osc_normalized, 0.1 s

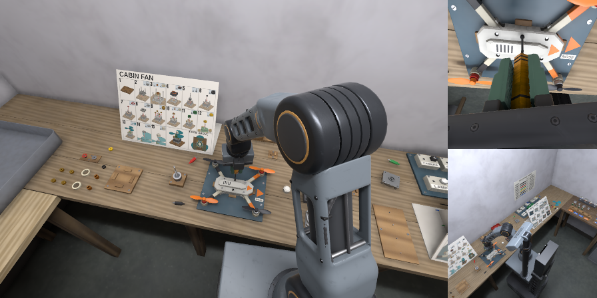R 424 193 123, 0 0 -100, 22 -98 0, 17. Base. Head 8 52. Camera 14 177 748, 61 9 -79, 14 -99 0

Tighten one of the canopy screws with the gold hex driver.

[0.003, 0.000, 0.000, 0.007, 0.000, -0.324, 1.00, 0.000, 0.000, 0.000, 0.000, 0.000]
